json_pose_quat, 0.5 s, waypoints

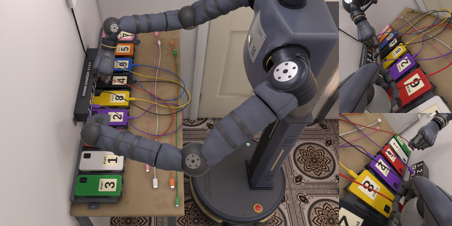R 653 -102 111, 28 -1 -96, 4 100 0, 0, tips 18 41 107, 19 52 108, 6 46 62, -10 43 56, -22 42 50. L 624 165 120, 11 -5 -99, -1 100 -5, 0, tips 19 -41 106, 19 -53 107, 7 -45 63, -10 -43 56, -22 -42 51. Base. Camera 393 793 1144, 0 -58 -82, -100 0 0
{"right": {"position": [0.653, -0.102, 0.111], "rotation": [0.142, 0.017, 0.990, -0.005], "gripper": 0.000, "thumb": [0.018, 0.041, 0.107], "index": [0.019, 0.052, 0.108], "middle": [0.006, 0.046, 0.062], "ring": [-0.010, 0.043, 0.056], "little": [-0.022, 0.042, 0.050]}, "left": {"position": [0.624, 0.165, 0.120], "rotation": [0.053, -0.007, 0.998, -0.026], "gripper": 0.000, "thumb": [0.019, -0.041, 0.106], "index": [0.019, -0.053, 0.107], "middle": [0.007, -0.045, 0.063], "ring": [-0.010, -0.043, 0.056], "little": [-0.022, -0.042, 0.051]}, "base": [0.000, 0.000, 0.000]}

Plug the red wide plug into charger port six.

{"right": {"position": [0.668, -0.106, 0.114], "rotation": [0.175, 0.020, 0.984, -0.005], "thumb": [0.021, 0.062, 0.091], "index": [0.023, 0.033, 0.093], "middle": [0.006, 0.046, 0.063], "ring": [-0.010, 0.044, 0.056], "little": [-0.022, 0.042, 0.051]}, "left": {"position": [0.626, 0.164, 0.119], "rotation": [0.052, -0.007, 0.998, -0.026], "thumb": [0.021, -0.062, 0.091], "index": [0.024, -0.033, 0.093], "middle": [0.007, -0.044, 0.063], "ring": [-0.010, -0.042, 0.056], "little": [-0.021, -0.041, 0.051]}}
